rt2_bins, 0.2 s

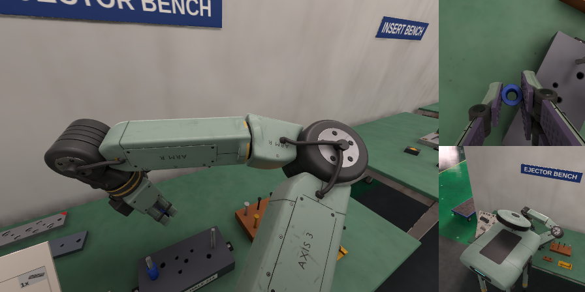R 555 34 141, 21 -31 -93, -80 -60 2, 19. Base. Camera 243 -25 495, 84 -24 -49, -27 -96 0

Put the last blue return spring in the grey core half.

0 108 94 133 120 121 82 222 128 128 128
